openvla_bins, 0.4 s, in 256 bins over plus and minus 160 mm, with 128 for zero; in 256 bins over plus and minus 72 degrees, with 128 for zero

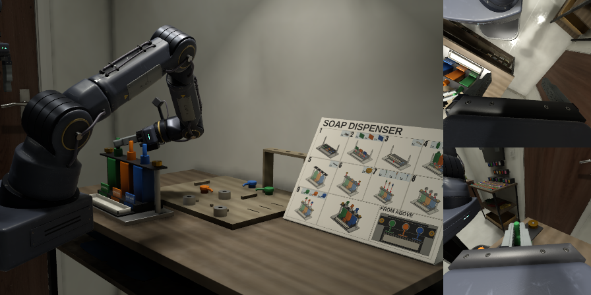R -303 -14 1526, -96 24 12, 8 -16 98, 11. L -641 -168 1436, -1 99 16, -93 -6 37, 110. Base. Camera 1192, 0 -99 -16

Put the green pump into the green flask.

128 128 128 128 128 128 48 128 128 128 128 128 128 255 128 128 128
